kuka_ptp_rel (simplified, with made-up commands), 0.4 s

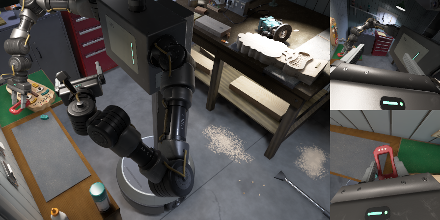R joints 82 59 -113 102 -32 -16 -81, 564 -364 124, 45 22 -87, 43 -90 0, 49. L joints 55 47 -21 126 -50 47 -83, 359 131 549, -35 -94 -7, -93 34 12, 110. Torso joints 817. Base. Camera 534 790 1056, -42 -53 -74, -79 61 0

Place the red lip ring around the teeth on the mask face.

R: PTP_REL {A1 -0.56, A2 8.72, A3 0.70, A4 -5.39, A5 1.15, A6 8.55, A7 -7.93}
R: GRIP(39.3)
L: PTP_REL {A1 -0.04, A2 0.05, A3 0.03, A4 -0.01, A5 0.01, A6 0.06, A7 -0.03}
